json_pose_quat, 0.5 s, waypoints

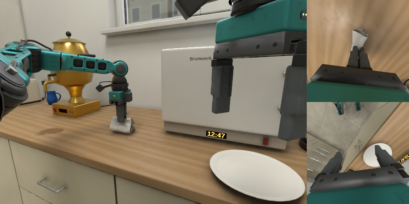R 405 61 215, 0 0 -100, 0 100 0, 94. L 307 574 62, 0 0 -100, 62 78 0, 8. Camera 217 -95 280, 32 92 -22, 94 -33 -2
{"right": {"position": [0.405, 0.061, 0.215], "rotation": [0.000, 0.000, -1.000, 0.000], "gripper": 0.094}, "left": {"position": [0.307, 0.574, 0.062], "rotation": [0.000, -0.329, -0.944, 0.002], "gripper": 0.008}}

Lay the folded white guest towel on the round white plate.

{"left": {"position": [0.387, 0.451, 0.089], "rotation": [0.001, -0.420, -0.907, 0.001]}}
